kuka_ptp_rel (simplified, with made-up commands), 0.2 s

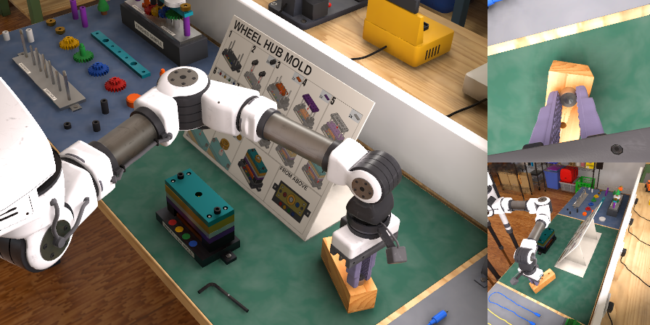R joints -23 93 91 100 87 88 14, 700 -235 945, 0 -1 -100, -100 1 0, 19. Torso joints 677. Base. Camera 56 -748 1861, 47 61 -64, 79 -61 0

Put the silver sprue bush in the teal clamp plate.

PTP_REL {A1 -0.72, A2 1.44, A3 -1.63, A4 0.50, A5 -1.69, A6 1.30, A7 0.12}
GRIP(0.0)
